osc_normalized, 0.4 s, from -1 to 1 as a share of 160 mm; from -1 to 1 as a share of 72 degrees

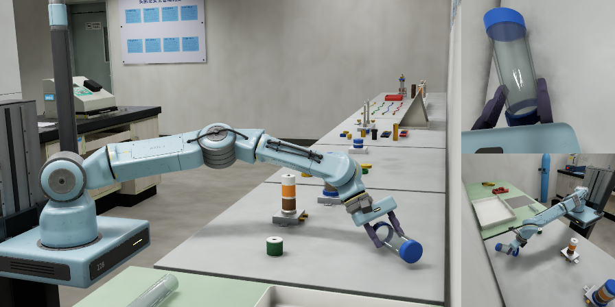R 841 154 35, 52 -23 -82, -76 -55 -33, 51. Camera 967 -1145 498, -35 92 -18, 93 36 -3

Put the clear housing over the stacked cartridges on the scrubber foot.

[-0.361, 0.026, 0.050, -0.027, 0.080, -0.281, -0.25]
